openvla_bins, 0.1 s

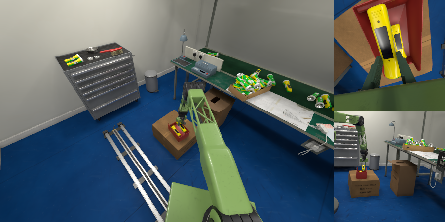R 158 160 1478, -2 66 75, -85 38 -37, 35. Base. Camera 1597, 0 -69 -73

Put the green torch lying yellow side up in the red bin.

129 136 138 128 128 128 59 128 128 128
